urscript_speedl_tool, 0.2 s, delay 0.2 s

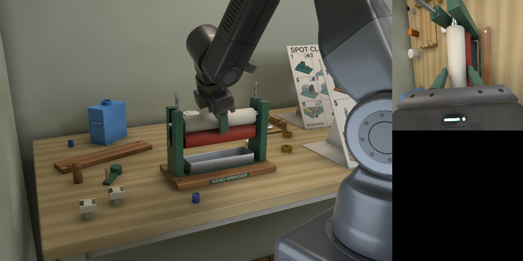R 54 274 901, 13 84 53, 38 45 -81, 50. Base. Camera 1230, 0 32 95, 100 0 0

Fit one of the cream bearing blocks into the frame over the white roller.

speedl(in_tool([0.000, 0.001, -0.034, 0.00, 0.00, 0.00]), a=5)
rq_move(140)
set_base([0.000, 0.000, 0.00])
